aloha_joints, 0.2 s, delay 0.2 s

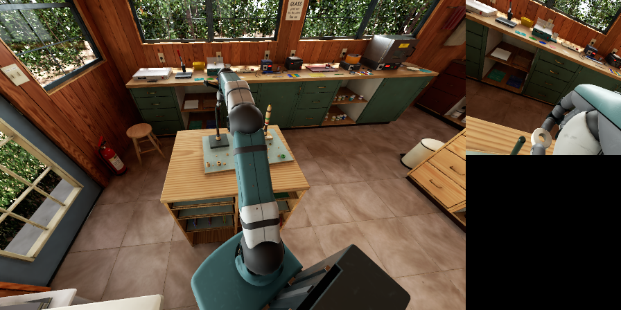R joints 24 40 56 44 27, 744 -274 290, 21 21 -96, 70 -71 0, 11, tips 18 27 106, 18 63 108, 7 44 65. Torso joints 649. Base. Camera 7 127 723, 58 -39 -71, -56 -83 0
[0.420, 0.702, 0.981, 0.761, 0.474, 0.12, 0.018, 0.027, 0.106, 0.018, 0.063, 0.108, 0.007, 0.044, 0.065, 0.649, 0.000, 0.000, 0.000]

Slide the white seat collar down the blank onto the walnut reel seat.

[0.403, 0.727, 0.949, 0.767, 0.474, 0.09, 0.017, 0.028, 0.106, 0.019, 0.059, 0.106, 0.007, 0.044, 0.065, 0.649, 0.000, 0.000, 0.000]
